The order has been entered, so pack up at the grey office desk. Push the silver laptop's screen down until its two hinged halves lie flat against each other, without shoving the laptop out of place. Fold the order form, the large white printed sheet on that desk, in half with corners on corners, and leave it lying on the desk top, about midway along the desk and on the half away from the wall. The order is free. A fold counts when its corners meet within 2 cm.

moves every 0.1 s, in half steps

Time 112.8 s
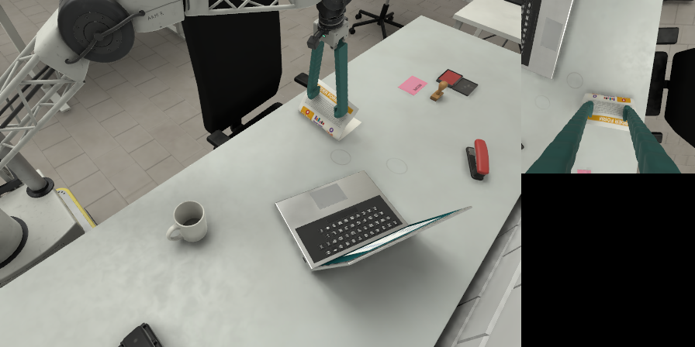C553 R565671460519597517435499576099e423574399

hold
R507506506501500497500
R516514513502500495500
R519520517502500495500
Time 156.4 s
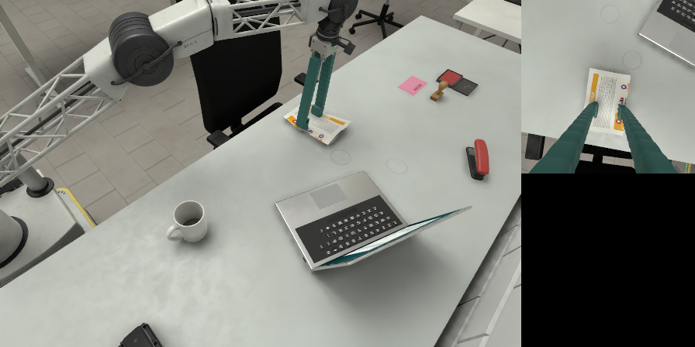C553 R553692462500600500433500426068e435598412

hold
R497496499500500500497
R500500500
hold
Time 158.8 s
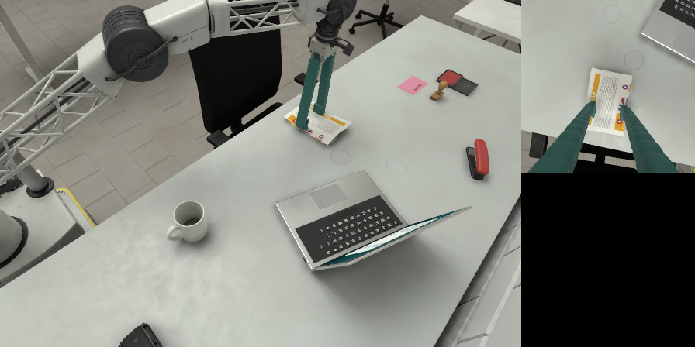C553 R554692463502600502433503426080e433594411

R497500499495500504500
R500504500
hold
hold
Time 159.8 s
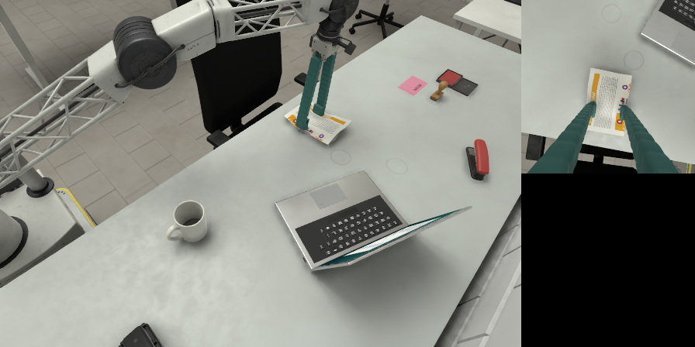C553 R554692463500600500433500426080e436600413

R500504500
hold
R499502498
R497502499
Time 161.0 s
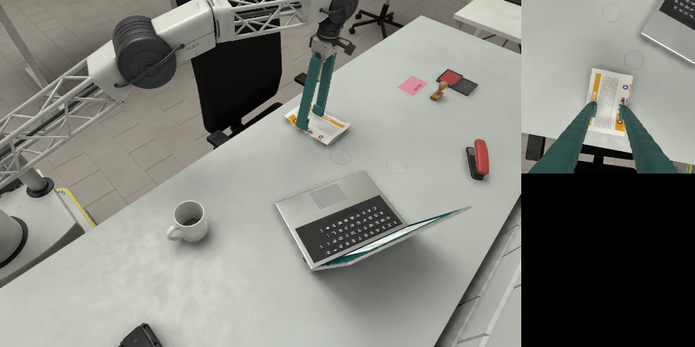C553 R554693463500600500433501426075e436600413

R499504498
hold
hold
R500504500500500500495
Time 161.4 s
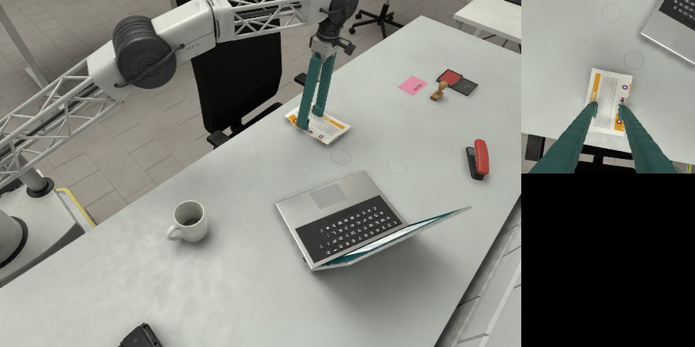C553 R554693463500600500433500426071e436600413

hold
hold
hold
R500504500500500500495
hold
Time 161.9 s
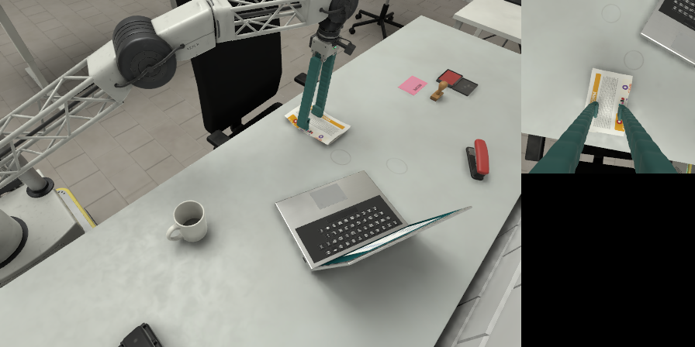C553 R554692463501600500433500426063e436600413

hold
hold
hold
hold
hold
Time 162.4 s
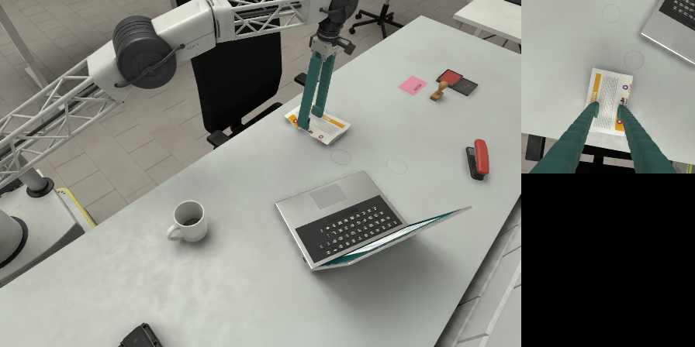C553 R554692463501600500433500426062e436600413

R499500498499500503500
R499496498498500505505
R499496496496498506500
R494496496495498504516
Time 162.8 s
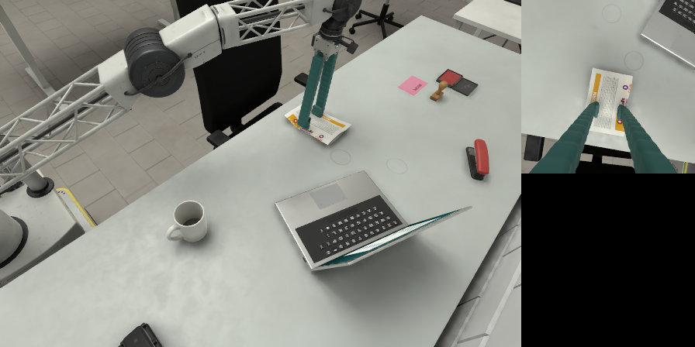C553 R554692463499600499434498425062e439608415

R491498493495500504500
R490496489497502503525
R491502488
R490498489500500500519
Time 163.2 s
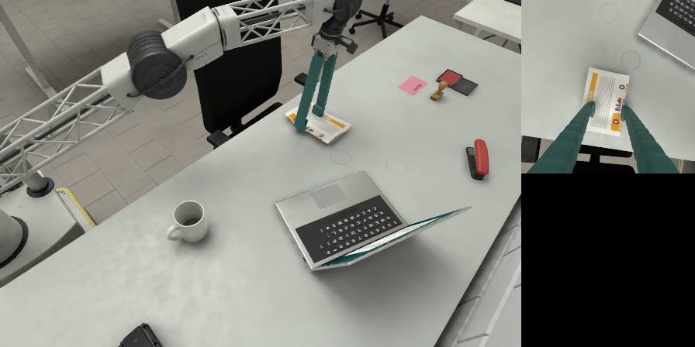C553 R553692461497600497433495426091e440609415

R490500489
R490500491502500499508
R493502492
R493498494501500497500
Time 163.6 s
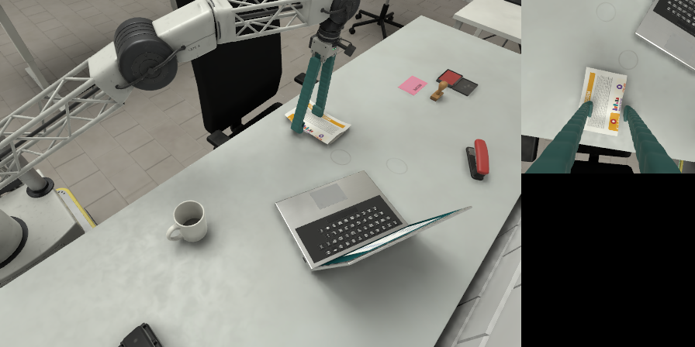C553 R551692460497600498433496426103e436601413

R497502497501500497500
R497500497503500497500
R499502498505500496500
R499496498507500495500
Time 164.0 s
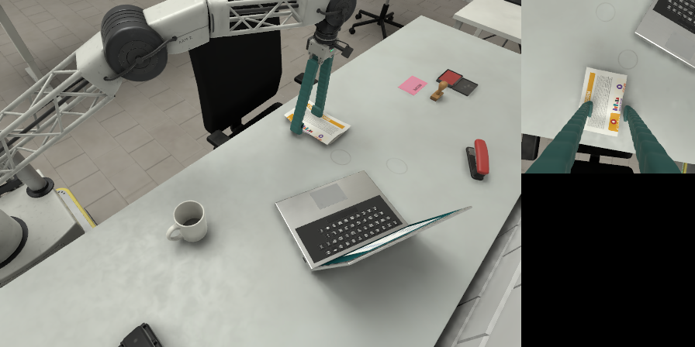C553 R550692459499600500433499425103e432593411

R500496500506500493500
R500490500508500493500
R500490500510500492500
R499490498511500490500
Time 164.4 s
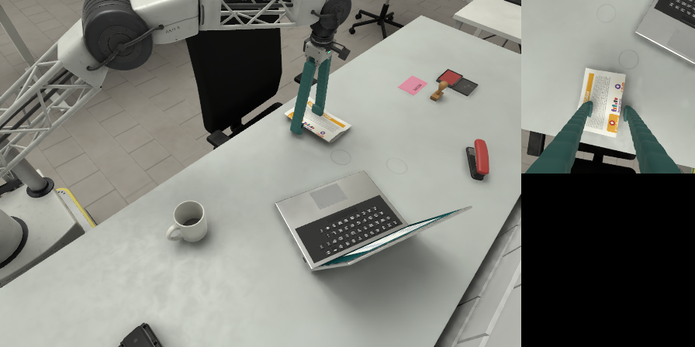C553 R551692459504600506433507426103e427583407

R497488499513500489500
R496484495514500486491
R495486493516500486500
R490484491517500483479
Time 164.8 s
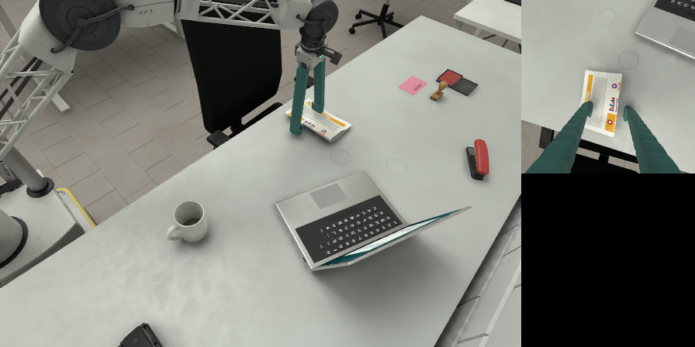C553 R550689459514598516435521427103e418568399

R490486489519500482500
R489488487520500484470
R487490488518500485500
R489492487515500488483
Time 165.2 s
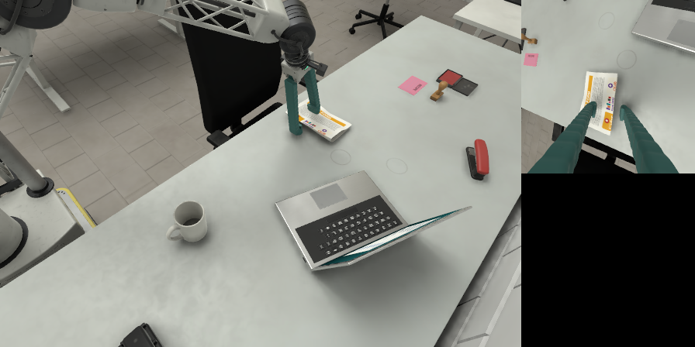C553 R547688456525593528438537431074e406553390

R492492490511500490500
R495496493508500493500
hold
R499498498502500499500
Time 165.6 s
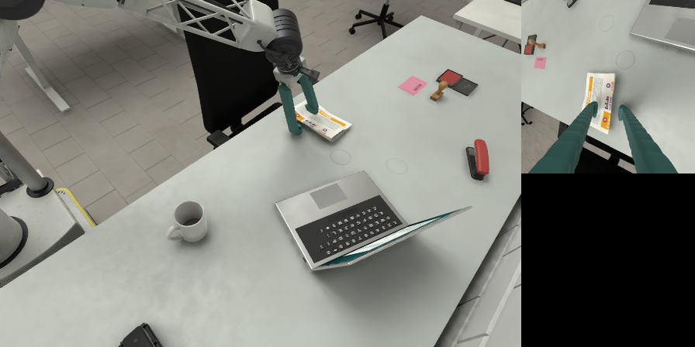C553 R547687455529590533440544433070e400547386

hold
hold
hold
hold
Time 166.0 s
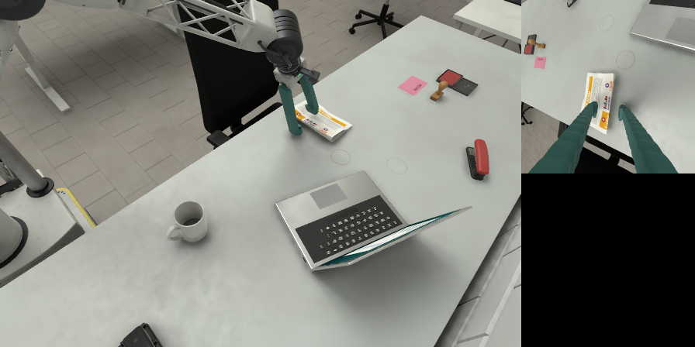C553 R547687455529590533440544433070e401547385

hold
hold
hold
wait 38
R500496500
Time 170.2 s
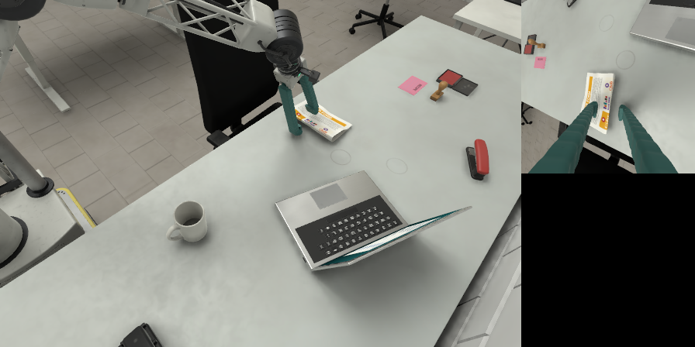C553 R547687455529590533440544433070e401547386

R500478500
R499458504500500500496
R499452520497500503500
R499462539494500507500
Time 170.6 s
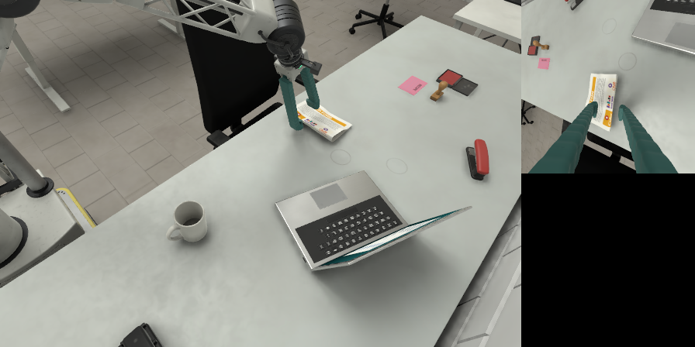C553 R547680456528590532440543433070e400546386

R503474554492500507500
R505480560492500507500
R512494557490500508500
R520508548491500510500
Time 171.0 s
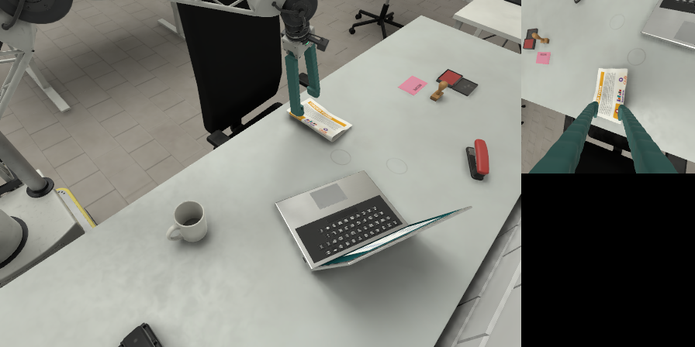C553 R548676468523594526437534430066e406554396

R520520531492500507500
R514524516494500507500
R504524505495500504500
R502528499495500504500
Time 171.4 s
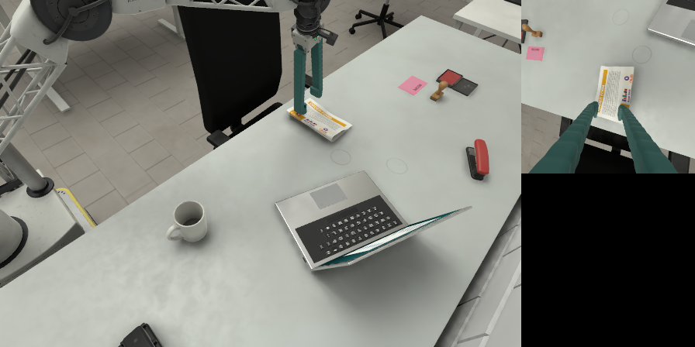C553 R551681472517596520436526428066e414565403

R497524497497500503500
R497522497497500503500
R494518496
R494516496496500501500
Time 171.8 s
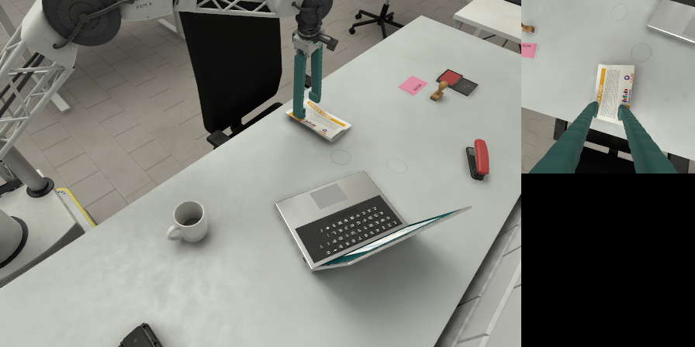C553 R551685472515597518435523428066e416568404

R495512493
R496516495497500503500
R493514494
R494514496497500503500
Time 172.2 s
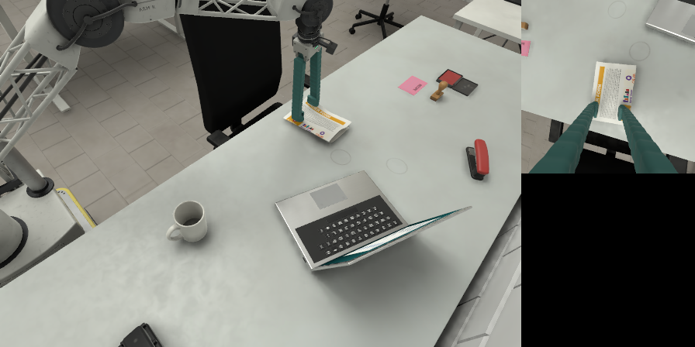C553 R550689471514598516435521427066e417570405

R497506497493500505500
R500508500489500510500
R501510502486498514500
R503512501482500515500
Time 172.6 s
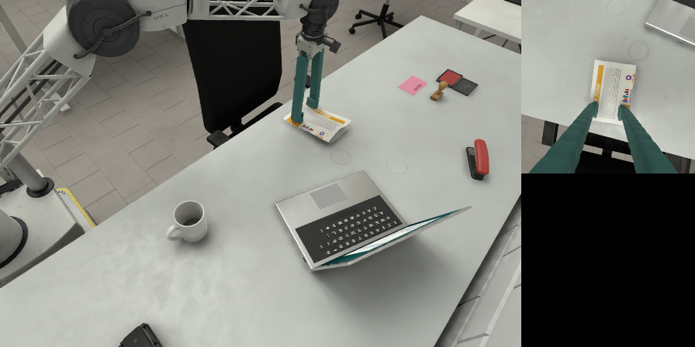C553 R549690471508599510434512426066e423579409

R501510502484500514500
R499510498485500512500
hold
hold
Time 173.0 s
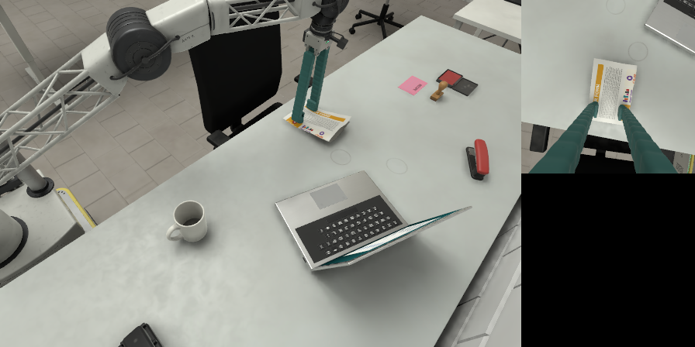C553 R550692471500600500433501425066e432597417

hold
hold
hold
hold
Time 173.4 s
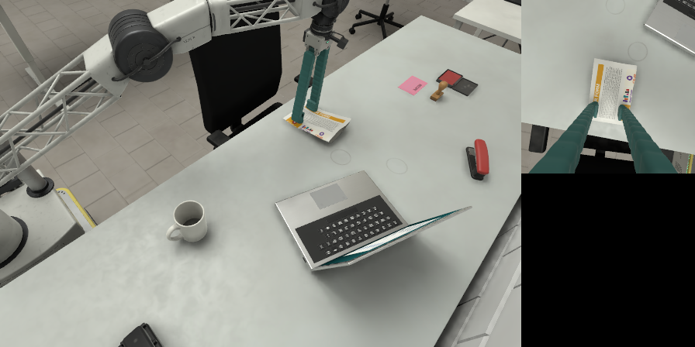C553 R549692471500600500433500425066e433598417

hold
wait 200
R500498500499500503500
R500498500495500504506
R497500499495500504500
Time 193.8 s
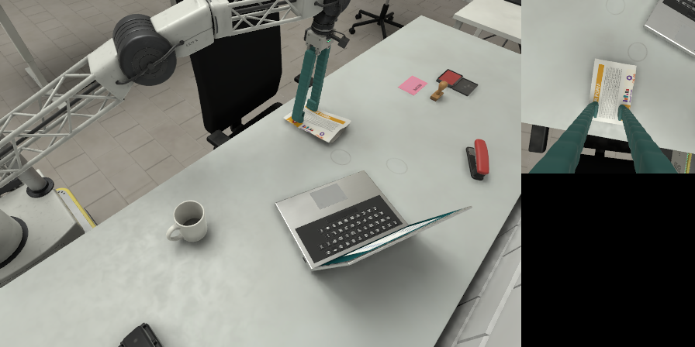C553 R550692471499600499433498425066e435603418

R492498496495500504516
R492496490
R489500487499500503522
R491498488
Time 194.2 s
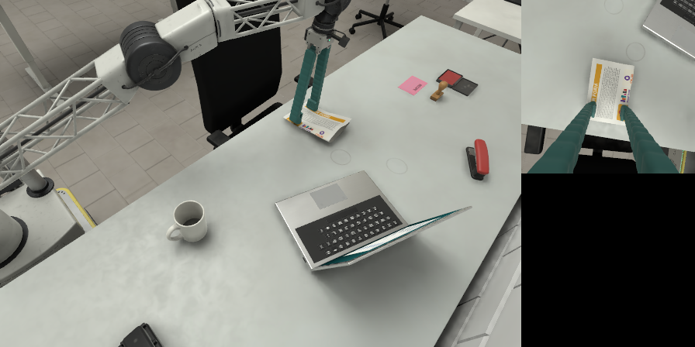C553 R548692469497600497433496425086e436605419

R492502490500500500516
R490500491
R490498491502500499514
R493500492
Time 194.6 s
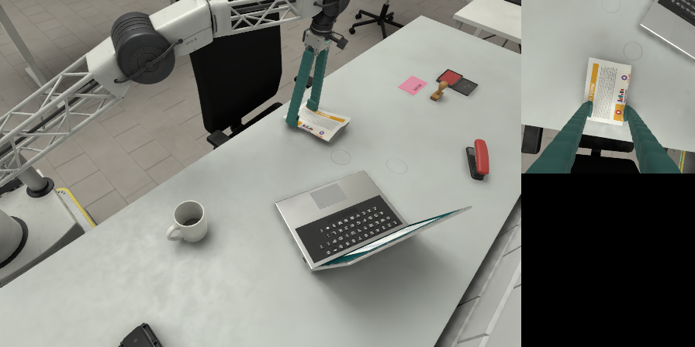C553 R547692468497600497433496425104e433599417

R493502492501500497500
R494502496503500497500
R497500497503500497500
hold
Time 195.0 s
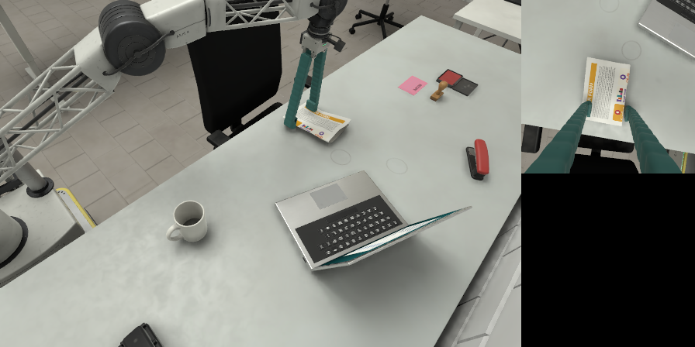C553 R546693467498600499433498425110e430592415

hold
hold
hold
hold
